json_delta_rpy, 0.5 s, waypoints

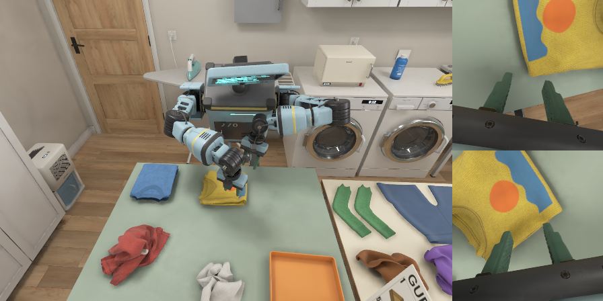R 554 -17 84, -22 0 -98, 41 91 -9, 45. L 393 56 87, 16 -17 -97, -41 -91 9, 45. Base. Camera 1276 10 869, -78 -5 -62, -6 100 -1

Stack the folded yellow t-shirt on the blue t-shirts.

{"right": {"position": {"x": -27.3, "y": -43.1, "z": 7.6}, "rotation": {"roll": 2.6, "pitch": -0.9, "yaw": -32.4}}, "left": {"position": {"x": 28.7, "y": 43.3, "z": 6.4}, "rotation": {"roll": 2.6, "pitch": -1.2, "yaw": -32.7}}, "base": {"forward": 0.0, "left": 0.1, "turn_left": 0.0}}
